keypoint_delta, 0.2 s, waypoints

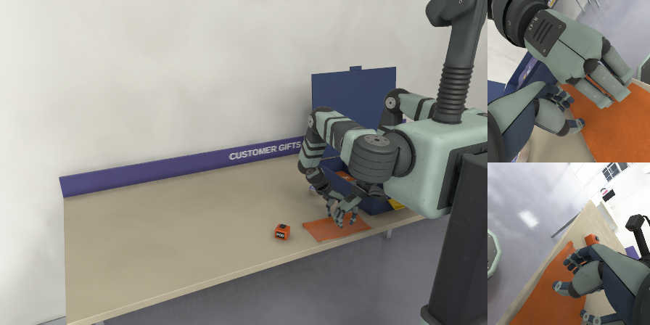R 384 770 1192, 0 100 -1, -94 -1 -34, 34, tips 12 16 105, 18 63 105, 3 63 105, -11 63 102. L 358 771 1267, -1 100 -1, -94 -1 -35, 33, tips 13 -17 104, 18 -63 105, 3 -63 105, -10 -63 102. Base. Camera 813, 0 40 92, 100 1 0

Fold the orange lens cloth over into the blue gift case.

R500507501495499498504499501t500500500i500500500m500500500r500500500 L500507501499499500499499500t500500500i500500500m500500500r500500500 B500500500
